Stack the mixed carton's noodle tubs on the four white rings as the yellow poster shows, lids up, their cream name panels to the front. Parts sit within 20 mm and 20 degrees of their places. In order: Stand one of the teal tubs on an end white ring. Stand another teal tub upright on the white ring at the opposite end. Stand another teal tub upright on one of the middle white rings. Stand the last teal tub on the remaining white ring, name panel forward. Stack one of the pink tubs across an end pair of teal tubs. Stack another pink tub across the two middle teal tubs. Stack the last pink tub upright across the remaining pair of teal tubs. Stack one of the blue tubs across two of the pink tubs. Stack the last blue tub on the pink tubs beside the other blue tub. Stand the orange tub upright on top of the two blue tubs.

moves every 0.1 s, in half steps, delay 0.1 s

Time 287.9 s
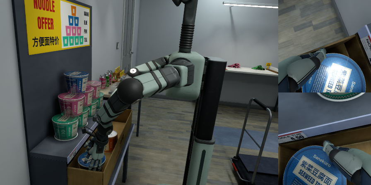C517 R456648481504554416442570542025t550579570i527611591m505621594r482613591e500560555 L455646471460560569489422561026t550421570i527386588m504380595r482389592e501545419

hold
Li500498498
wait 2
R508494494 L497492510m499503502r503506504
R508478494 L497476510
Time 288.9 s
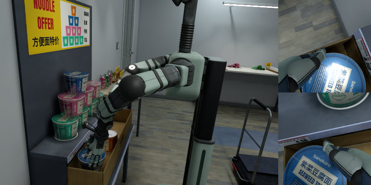C517 R456639482504554416442570542025t550579570i527611591m505621594r482613591e497554558 L455638471460560569489422561027t550421570i527385587m504380595r482389592e502540416

R508408542497486497500 L503404553501488502500
R504408547497484497500 L501404559501486502500r502507505
R506408548499482498500 L500404561501484502500
R506406548498482499500 L503404559501484502500
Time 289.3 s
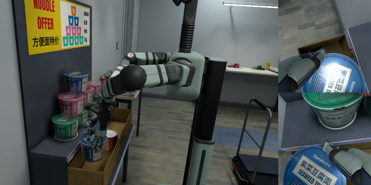C517 R456620490511554416439570537025t550579570i527611591m505621594r482613591e493537571 L456618480454560566484422560027t550421570i527385587m504380595r482389592e501532418

R506406548498482499500 L503404557503484503500
R506406548498482499500 L503404559503484503500
R508406549499482498500 L503404559501484502500e478444552
R508408550499482498500i500498501 L505404560501484502500e481444555
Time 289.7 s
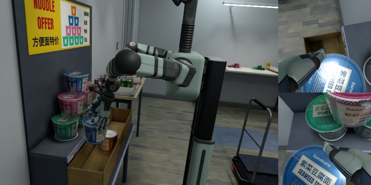C517 R456601501520554418435570530025t550579570i527611591m505621594r482614591e495522584 L456599491447560560478422558026t550421570i527385587m504380595r482389592e496520426

R506408550498482499500e525452549 L503404559501484502500e489438557
R506408550498482499500e526456546 L505406560501484502500e500424563
R506408550499482498500i499498501 L505406560503484503500e511414566
R506406548498482499500i499498501 L505404560503484503500e519416567
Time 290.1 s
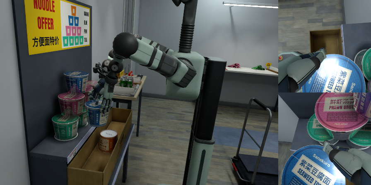C517 R456582513530554421432570522025t550579570i528610592m505621594r482614590e501510595 L457580503441560554471422555026t550421570i527385587m504381595r482389592e494506438

R508406549500482500500i499498501 L503404559501484502500e522428565
R508406550500482500500i499498501 L503404559501484502500e530430566
R506408550499482498500i499498501 L503404559503484503500e534436565
R506410548499482498500i499498501 L505406558503484503500e540442567
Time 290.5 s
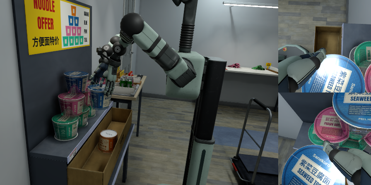C517 R456562524538554425430570515025t550579570i528610592m505622594r482614590e508500601 L458561515435560547465422552026t550421570i527385587m504381595r482389592e499489452

R506408548500482500500i499498501 L503406557501484502500e544446568
R506408548500484500500i499498501 L503406557501486502500
R507412546498484499500i499498501 L504410556503486503500e545462570
R506430535501486498500i499498501 L504430543503488503500e544470560
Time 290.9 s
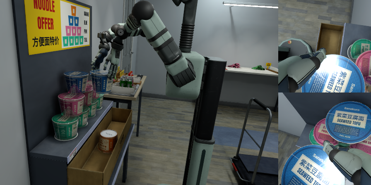C517 R456543535546554429429570507025t550579570i528610592m505622594r482614590e515491603 L459541526431560540460422548026t550421570i527385587m504381595r482389592e508477466

R506452521501490498500i499498501 L502452528501492502500
R506474506i499498501 L498474512
Ri499498500
hold
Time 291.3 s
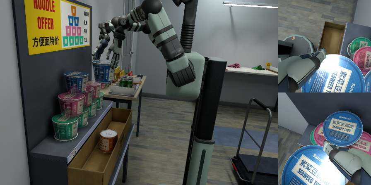C517 R457533542550553432429570503025t550579570i527610592m505622594r482614590e518487601 L460531533429560536457422546026t550421570i527385587m504381595r482389592e515473475

hold
hold
Lm499502501
hold
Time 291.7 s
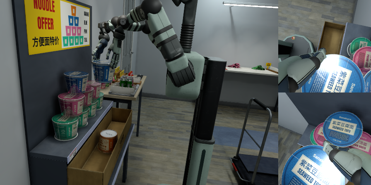C517 R456532541550553432429570503025t550579570i527610592m505622593r482615590e518487601 L459531533429560536457422546026t550421570i527385587m504381595r482389592e515473475

L498496499m499502502 B501499500
Lm499503503r502508505 B502497500
B503495500
L498498501501498502500m500503502 B503494500
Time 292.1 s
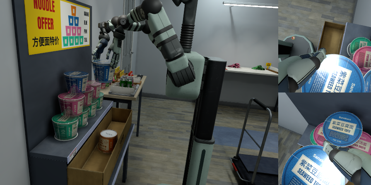C517 R456532542550554432429570503025t550579570i527610592m505622593r482615590e517487601 L460531533429560536457422546026t550421570i527385587m504380595r482389592e515473476

B504493500
L499496502 B504492500
B505492500
B505492500
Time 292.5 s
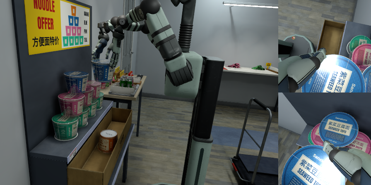C517 R455532545550553432429570503025t550579570i527611592m505622593r482615590e516487605 L458531536428560535457422545026t550421570i527385587m504381595r482390592e514473479

B505491500
B505491500
Lm499502502 B505491500
B505492500
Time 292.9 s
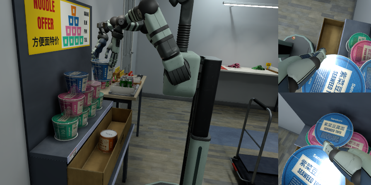C517 R453532549550553432429570503025t550579570i527611591m505623593r482615590e514487609 L456531540428560535457422545026t550421570i527385587m504381595r482390592e512473483

B504493500
B503494500
B503495500
B503496500
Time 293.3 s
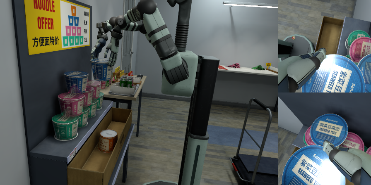C517 R452532553550553432429570503025t550579570i527611591m505623593r482615590e513487612 L455531544428560535457422546026t550421570i527385587m504381596r482390592e511473486

B502497500
hold
Lr502508505
B501499500
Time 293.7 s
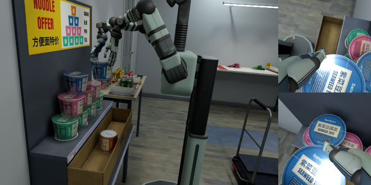C517 R451532554550553432429570503025t550579570i527611591m505623593r482615590e512487613 L454531545428560535457422545026t550421570i527385587m504381596r482390592e510473488

B502497500
Lm500502501 B503495500
B503494500
Lr502508506 B504493500
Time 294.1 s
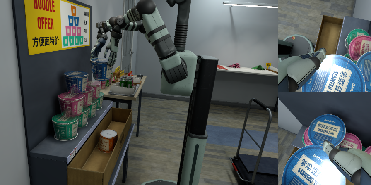C517 R451532554550554432429570503026t550579570i527611591m505623593r482615590e512487615 L454530546428560536457422545026t550421570i527385587m504381596r482390592e510473489

Ri500498501 Lr502508506 B504492500
Lm500502502 B505491500
Lr503509506 B505491500
Ri499498501 B505491500
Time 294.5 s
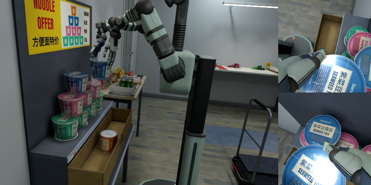C517 R449532559550553432429570503026t550579570i528611591m505623593r482615590e511487618 L452531550428560535457422545026t550421570i527385587m504382596r481390593e508473493

Ri499498501 B505491500
Ri499498501 B505492500
Ri499498501 B505492499
Ri499498501 B504493499
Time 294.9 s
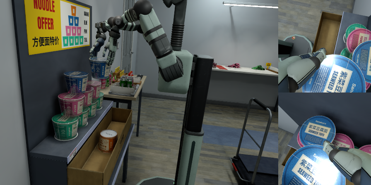C517 R447532563550553432429570503026t550579570i528611591m505623593r482615590e509487622 L451531554428560535457422545026t550421570i527385587m504382596r482390593e507473497

Ri499498501 B503494500
Ri499498501 B503495500
Ri499498501 B502496500
Ri499498501 Lr502509505
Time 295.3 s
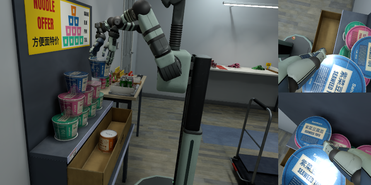C517 R446532566550553432429570503026t550579570i528611591m505623593r482615590e508487625 L450531557429560535457422546026t550421570i527385587m504382596r482390593e505473500

Ri499498501
Ri499498501 B501499500
Ri499498501 B502498500
Ri499498501 B502496500
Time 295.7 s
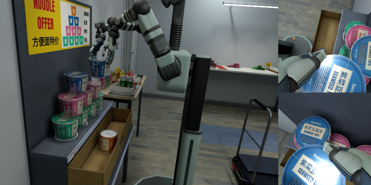C517 R446532566550554432429570503026t550579570i528611591m505623593r482615590e508487626 L450531558429560536457422546026t550421570i527385587m504382596r482391593e505473500

Ri499498501 B503495500
Ri499498501 B504494500
Ri499498501 B504493500
Ri499498501 B504492500
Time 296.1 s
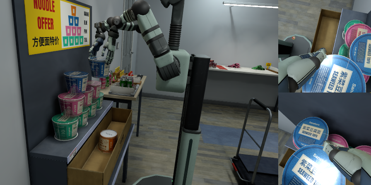C517 R445532569550553432429570503026t550579570i528611591m505623593r482615590e507487628 L448531560429560536457422546026t550421570i527385587m504382596r482391593e504473502

Ri499498501 B505492500
Ri499498501 B505491500
Ri499498501 B505491500
Ri499498501 B505491500
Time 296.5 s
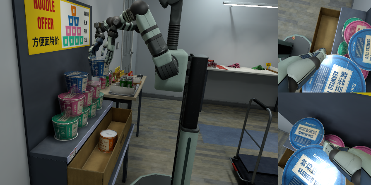C517 R444532572550554432429570503026t550579570i528611591m505623593r482615590e505487632 L447531564429560536457422546026t550421570i527385587m504382596r482391593e503473506

Ri499498501 B505492500
Ri499498501 B505492500
Ri499498501 B504493500
Ri499498501 B504494500
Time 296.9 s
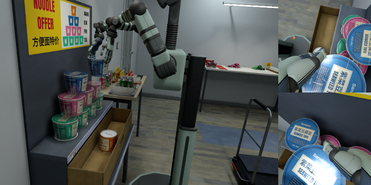C517 R442532577550553432429570503026t550579570i528611591m505623593r482615590e503487636 L445531568429560535457422546026t550421570i527385587m504382596r482391593e501473510

Ri499498501 B503495500
Ri499498501 B502496500
Ri499498501
Ri499498501 B501499500
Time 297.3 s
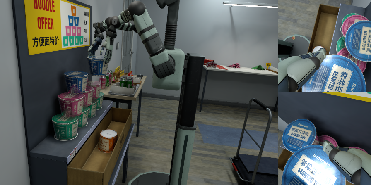C517 R441532579550553432429570503026t550579570i528611591m505623593r482615590e502487638 L444531570429560535457422546026t550421570i527385587m504382596r482391593e500473512

Ri499498501 B501498500
Ri499498501 B502497500
Ri499498501 B503495500
Ri499498501 B504494500
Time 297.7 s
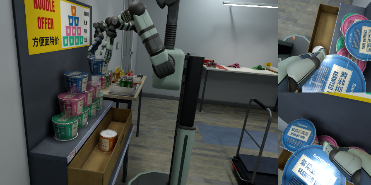C517 R441532579550554432429570503026t550579570i528611591m505623593r482615590e502487639 L444531570429560536457422545026t550421570i527385587m504382596r482391593e500473513

Ri499498501 B504492500
Ri499498501 B504492500
Ri499498501 B505492500
Ri499498501 B504493500
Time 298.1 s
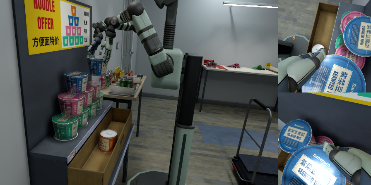C517 R439532583550553432429570503026t550579570i528611591m505623593r482615590e501487642 L442531574429560536457422546026t550421570i527385587m504382596r482391593e498473517

Ri499498501 B503495500
Ri499498501 B502497500
Ri499498501
Ri499498501
